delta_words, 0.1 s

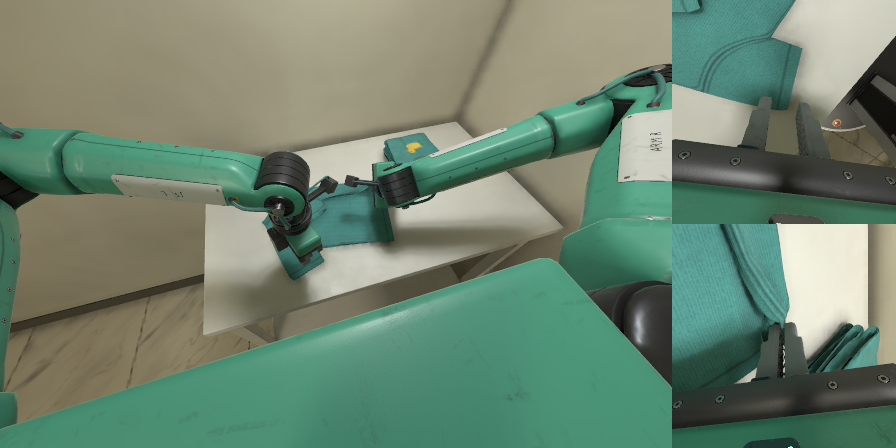R 113 504 486, -8 71 70, -7 -70 71, 3. L -75 453 234, -1 100 -1, 59 -1 -81, 26. Camera 529, 0 82 57, 100 0 0

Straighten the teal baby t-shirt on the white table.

R left 1 down 2 near 1 tipaway 2 close 2 L right 0
